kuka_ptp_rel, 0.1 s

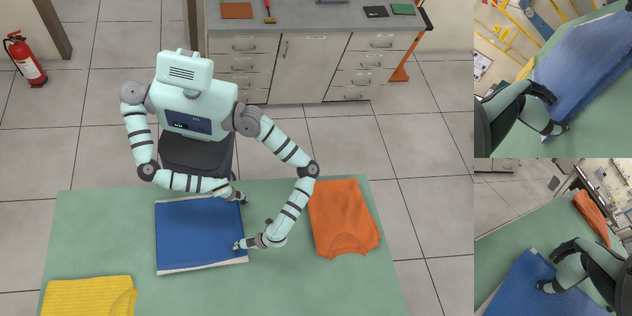R joints 78 -9 -84 75 90 -62 8, 249 247 840, 4 -14 -99, -29 95 -14, 46, tips 13 10 104, 18 69 105, 3 69 105. L joints 26 69 -36 91 128 -58 -53, 446 323 839, 5 -13 -99, -37 92 -14, 43, tips 12 -11 104, 18 -67 105, 4 -68 105. Torso joints 272. Base. Camera 844 301 2289, -49 -6 -87, -22 97 6

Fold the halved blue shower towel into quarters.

R: PTP_REL {A1 0.43, A2 -0.12, A3 -0.75, A4 -0.38, A5 0.33, A6 0.98, A7 -0.31}
R: GRIP(46.6)
L: PTP_REL {A1 -0.13, A2 -0.19, A3 0.00, A4 -0.23, A5 -0.02, A6 0.03, A7 -0.29}
L: GRIP(43.8)
